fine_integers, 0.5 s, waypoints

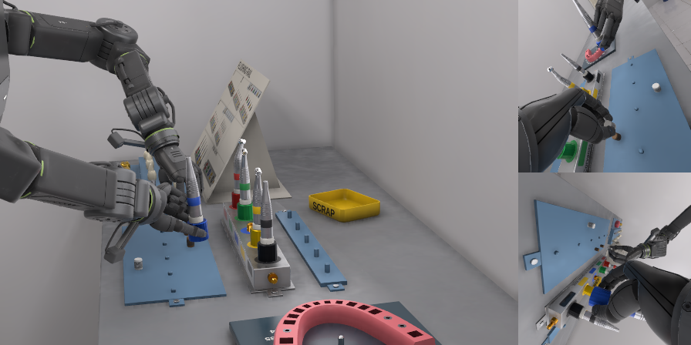R 421 -182 108, 84 18 -51, -21 98 0, 26, tips 12 20 104, 19 58 106, 6 58 105, -9 36 47, -18 35 42. L 409 42 73, 0 1 -100, -54 84 1, 7, tips 13 -29 105, 18 -49 106, 4 -48 105, -11 -42 102, -23 -43 92. Base. Camera 329 -1433 514, 15 96 -25, 99 -16 -3
42138,-18188,10803,-2187,20922,1268,2553,1168,1974,10433,1928,5805,10578,589,5770,10548,-884,3609,4675,-1844,3526,4247,40881,4159,7283,-8797,30129,126,680,1269,-2887,10469,1835,-4872,10564,356,-4782,10507,-1093,-4218,10246,-2337,-4345,9169,0,0,0

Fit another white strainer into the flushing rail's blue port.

42128,-18190,10827,-2185,20919,1273,1113,1352,4152,9779,1822,4732,10284,512,4697,10126,-856,3589,4660,-1812,3527,4243,44873,2109,8113,-17838,25876,45,0,1368,-3883,10186,1729,-4262,10409,377,-4471,10359,-1093,-4212,10247,-2331,-4341,9169,3,7,0
